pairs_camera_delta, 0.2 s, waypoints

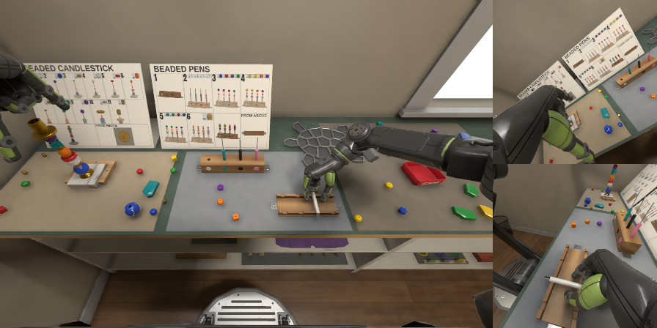R 212 105 614, -3 94 34, -100 -6 6, 14, tips 15 26 125, 15 67 126, 7 43 74, -10 40 66, -22 39 59. L -318 -59 305, 0 64 77, 0 77 -64, 72, tips 15 12 123, 16 -105 124, 6 -44 75, -10 -40 67, -21 -39 60. Base. Head 0 50. Camera 564, 0 -64 -77

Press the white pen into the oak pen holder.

R: position x=+0 y=+1 z=+1 rotation rx=+0.0 ry=+0.0 rz=+0.1 grip=-1 thumb thumb_x=+0 thumb_y=+0 thumb_z=+0 index index_x=+0 index_y=-1 index_z=-1 middle middle_x=+0 middle_y=+0 middle_z=+0 ring ring_x=+0 ring_y=+0 ring_z=+0 little little_x=+0 little_y=+0 little_z=+0 | L: position x=+0 y=+0 z=+0 rotation rx=+0.1 ry=+0.0 rz=+0.0 grip=+1 thumb thumb_x=+0 thumb_y=+0 thumb_z=+0 index index_x=+0 index_y=+0 index_z=+0 middle middle_x=+0 middle_y=+0 middle_z=+0 ring ring_x=+0 ring_y=+0 ring_z=+0 little little_x=+1 little_y=+0 little_z=+1 | base forward=+0 left=+0 turn_left=+0.0
